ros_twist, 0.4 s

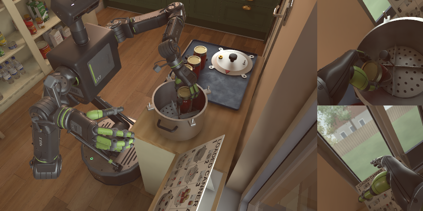R 477 -342 412, 69 68 -25, 72 -66 20, 96, tips 15 -12 123, 21 106 124, 4 106 125, -13 107 122, -28 104 102. L 494 68 131, 0 0 -100, -98 18 0, 65, tips 15 -6 125, 24 -85 126, 7 -86 125, -10 -43 56, -22 -42 51. Base. Camera 737 -608 898, -32 56 -77, 89 45 -4

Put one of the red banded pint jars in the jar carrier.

right_twist: {linear: {x: 0.000, y: 0.000, z: 0.000}, angular: {x: 0.00, y: 0.00, z: 0.00}}
right_gripper: {position: 0.096}
right_thumb: {thumb_x: 0.000, thumb_y: 0.000, thumb_z: 0.000}
right_index: {index_x: 0.000, index_y: 0.000, index_z: 0.000}
right_middle: {middle_x: 0.000, middle_y: 0.000, middle_z: 0.000}
right_ring: {ring_x: 0.000, ring_y: 0.000, ring_z: 0.000}
right_little: {little_x: 0.000, little_y: 0.000, little_z: 0.000}
left_twist: {linear: {x: 0.000, y: -0.001, z: -0.005}, angular: {x: 0.00, y: 0.00, z: 0.00}}
left_gripper: {position: 0.072}
left_thumb: {thumb_x: -0.006, thumb_y: 0.107, thumb_z: 0.017}
left_index: {index_x: 0.004, index_y: -0.060, index_z: 0.005}
left_middle: {middle_x: 0.000, middle_y: -0.058, middle_z: 0.010}
left_ring: {ring_x: 0.000, ring_y: 0.000, ring_z: 0.000}
left_little: {little_x: 0.000, little_y: 0.000, little_z: 0.000}
cmd_vel: {linear: {x: 0.000, y: 0.000}, angular: {z: 0.000}}
